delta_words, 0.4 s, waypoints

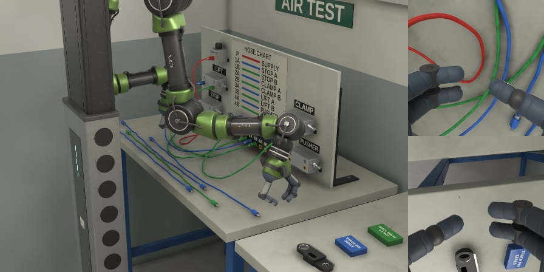R 225 841 1658, 16 99 0, 86 -14 49, 24, tips 0 -21 130, 12 20 131, -12 20 131. L -112 838 2334, 31 92 23, -81 38 -45, 25, tips 0 22 130, 12 -20 131, -12 -20 130. Base. Camera 1776, 0 35 94, 100 1 0

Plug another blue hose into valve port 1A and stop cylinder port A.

R right 1 down 1 near 1 tipaway 0 open 1t500500500i500500500m500500500 L right 1 near 2 close 1t500500500i500500500m500500500 B495546500
